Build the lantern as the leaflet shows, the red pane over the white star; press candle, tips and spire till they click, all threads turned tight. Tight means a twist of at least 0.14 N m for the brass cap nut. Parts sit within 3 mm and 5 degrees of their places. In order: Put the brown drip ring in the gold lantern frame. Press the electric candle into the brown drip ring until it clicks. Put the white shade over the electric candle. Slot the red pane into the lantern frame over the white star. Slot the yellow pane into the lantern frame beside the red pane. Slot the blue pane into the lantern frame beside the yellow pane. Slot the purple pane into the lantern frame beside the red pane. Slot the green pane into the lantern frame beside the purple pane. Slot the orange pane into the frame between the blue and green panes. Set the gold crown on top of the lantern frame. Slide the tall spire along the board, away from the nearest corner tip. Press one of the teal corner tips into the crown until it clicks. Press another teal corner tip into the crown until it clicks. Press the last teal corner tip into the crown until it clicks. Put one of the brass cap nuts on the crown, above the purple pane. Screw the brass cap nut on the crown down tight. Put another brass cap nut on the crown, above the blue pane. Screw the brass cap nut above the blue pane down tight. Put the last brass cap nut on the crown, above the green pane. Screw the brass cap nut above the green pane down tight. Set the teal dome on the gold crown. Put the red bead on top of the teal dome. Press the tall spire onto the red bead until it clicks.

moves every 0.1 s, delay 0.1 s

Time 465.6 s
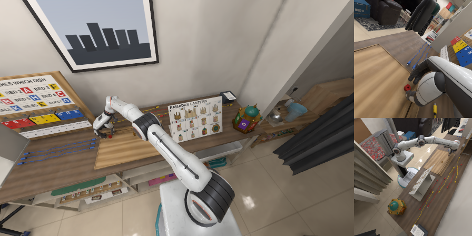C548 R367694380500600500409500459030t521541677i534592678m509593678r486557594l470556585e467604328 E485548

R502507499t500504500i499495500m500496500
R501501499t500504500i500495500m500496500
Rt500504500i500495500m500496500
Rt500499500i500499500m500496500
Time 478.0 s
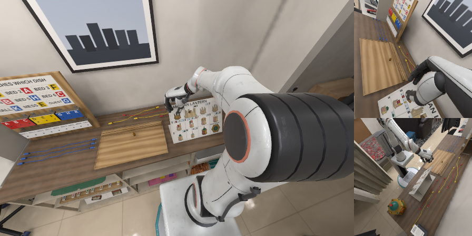C548 R492632381498600501417497556029t521541677i533592678m509592678r486557594l470556585e529532269 E485548

R443525496501493502500
R443527498500494502500
R445528500501494502500
R445530501501494502500
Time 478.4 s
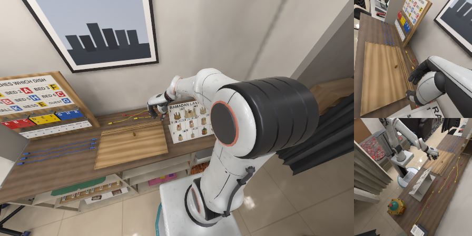C548 R467643379498600501412498547029t521541677i533592678m509592678r486557594l470556585e526533279 E485548

R447533503501494502500
R448534506501494502500
R449534507501494502500
R449535507501495502500
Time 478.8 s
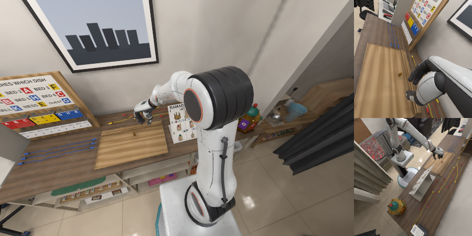C548 R443657380498600500408498538029t521541677i533592678m509592678r486557594l470556585e516537295 E485548

R449535507501495502500
R451535507502494503500
R461532506502495503500
R478528504
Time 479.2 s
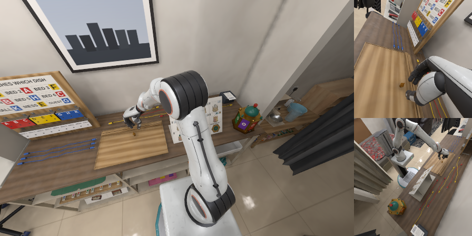C548 R421673383498600500405498530029t521541677i533592678m509592678r486557594l470556585e502548309 E485548

R491520502
R498509501501500502500
hold
hold
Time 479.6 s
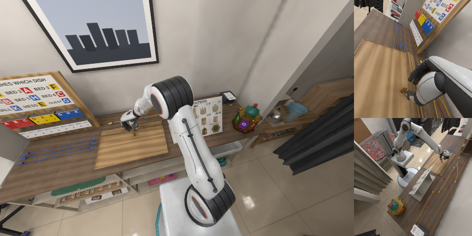C548 R415682384497600501404497527029t521541677i533592678m509592678r486557594l470556585e496553315 E485548

hold
hold
hold
R502500500
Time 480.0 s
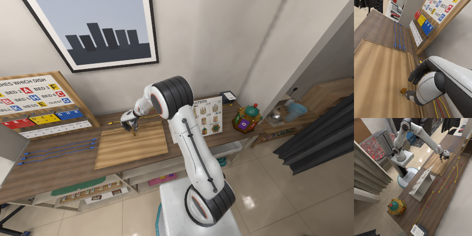C548 R414682384496600501404496527029t521541677i533592678m509592678r486557594l470556585e496553315 E485548

R503500500
R502499500
hold
hold
R501506498
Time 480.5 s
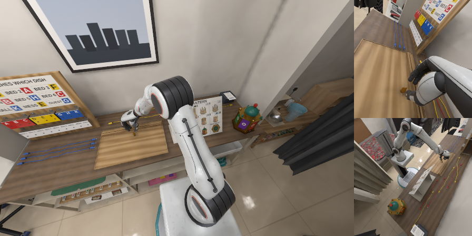C548 R415682385496600501404496528029t521541677i533592678m509592678r486557594l470556585e496553315 E485548

R501514497
R501519498
R501519499t500504500i500496500m500496500
R501517499t500506500i500493500m500494500
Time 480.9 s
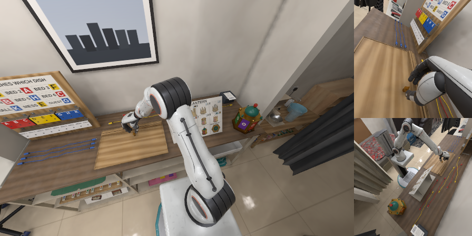C548 R415688384496600501404496527029t521541677i533592678m509592678r486557594l470556585e495556317 E485548

R501513499i500493500m500494500
R501507499t500505500i500493500m500494500
Rt500505500i500493500m500494500
Rt500505500i500493500m500494500
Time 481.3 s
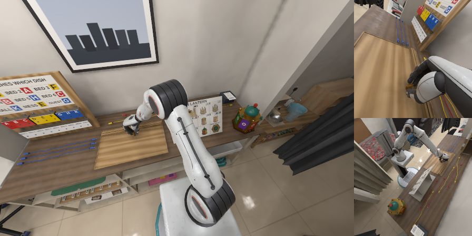C548 R415694384496600501404496527015t521547677i533584679m509585678r486557594l470556585e493559319 E485548

Rt500500499i500499499m500494500
Rt500503499i500497498m500498499
Rt501509498i499493498m500497498r500500499l501500499
Rt501515496i499491498m499496497r500500496l501500496
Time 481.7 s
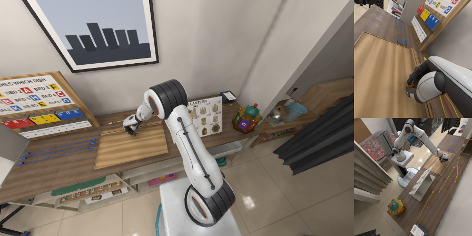C548 R415694384496600501404496527011t521547677i534581678m509579679r486557594l470556585e493558319 E485548

hold
R502497500r500500496l501501496
R503486500r500500496l501501496
R507473499500501500500i497492497r500500496
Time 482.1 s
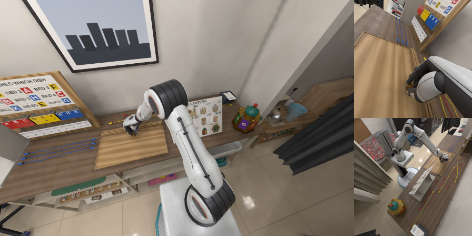C548 R415694384496600501404496527007t520550677i535580679m508578677r486557589l470556581e493558319 E485548

R522462496500503500500t503513497i497491497r500501496l500501497
R539459494500505500500r500501496l500501497
R547458493500506500500t503514496i498490497m500496499r499501496l500501497
R549457493499506499500t503515495i497489496m500495498r499501497l500501497
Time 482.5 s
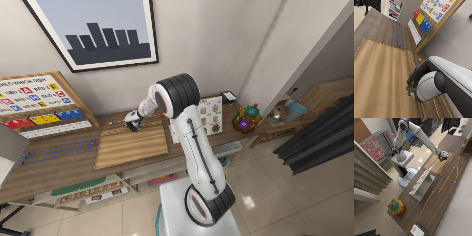C548 R424680383496600502405495532007t520551677i534580679m508578677r487557584l470558576e502548311 E485548

R549458493499505499500t503516495i497488496r499501497l500501497
R550457493499506499500r500502498l500501498
R552458493499506499500
R551460494498506498500r500502499
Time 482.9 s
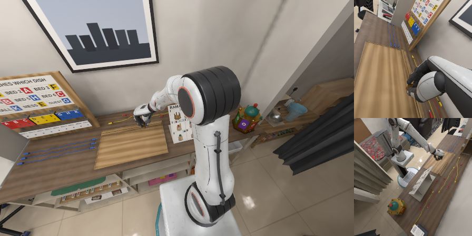C548 R445661380495600503409494540007t520551677i535580679m508578677r486559580l469559573e517537295 E485548

R553462497498506498500
R555464499499506498500
R557467501499506498500
R557469503498506498500
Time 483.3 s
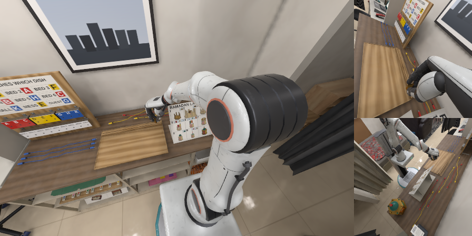C548 R468644378495600503413494549007t520551677i535580679m508578677r486560580l469559572e527533278 E485548

R560472505498506498500
R560475507499506499500
R561477508499506499500
R561480510499506498500
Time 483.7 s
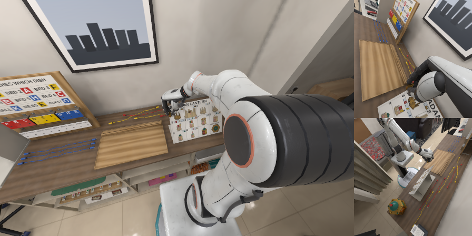C548 R493632380495600504418494557007t520551677i535580679m508578677r486560579l469559572e530532267 E485548

R562482512499506498500
R563483513499506498500
R562485513499506498500
R564484514499506498500
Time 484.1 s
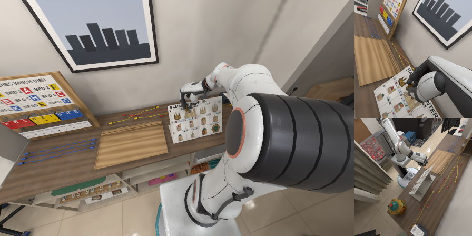C548 R519624385495600504424494564007t520551677i535580679m508578677r486560579l469559572e530532269 E485548

R562485513499506498500
R563484513499506499500
R563484513499506499500
R564485514499507498500
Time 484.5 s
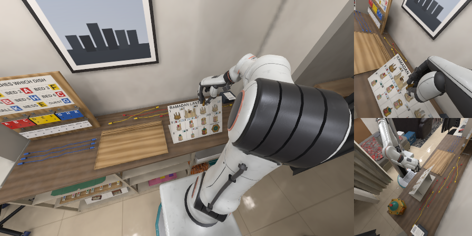C548 R546617390496600503430495571007t520551677i535580679m508578677r486560579l469559572e533532277 E485548

R565487514500507498500t504516495i497488495m500496498r499501500
R564490513500506499500
R563494513500506499500
R564498513500507499500
